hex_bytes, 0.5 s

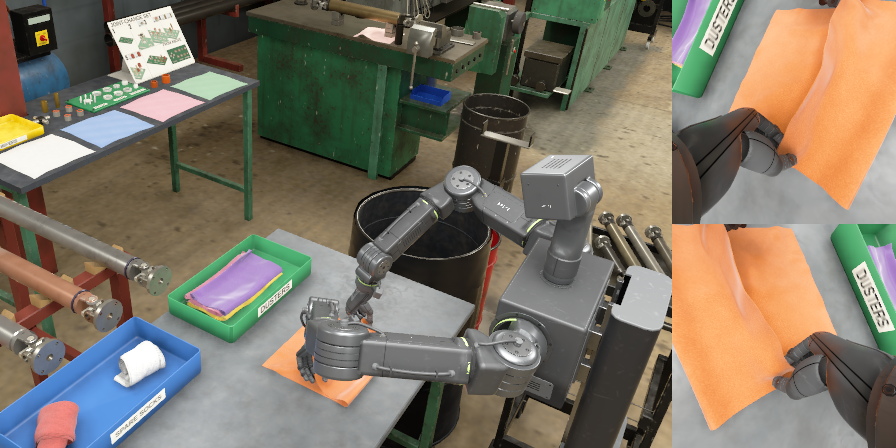R 152 1157 1360, 48 88 -5, -87 48 7, 0, tips 13 34 103, 20 47 106, 3 46 105, -11 47 103, -25 47 93. L 37 1156 1166, 26 88 -40, 48 -48 -73, 2, tips 14 -32 104, 18 -46 106, 3 -46 106, -12 -48 103, -25 -48 93. Base. Camera 2010, 3 53 85, 100 -6 0

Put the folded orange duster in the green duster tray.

7B785F7857267FF7FDA317FF7B38027F68647F97FE85F7F980F8447EF8118507F37B27987808DA7FD7FEA1780085F80A7FF79A7FF80F7BD7F880C7BE7F581A7CC7F8800800800
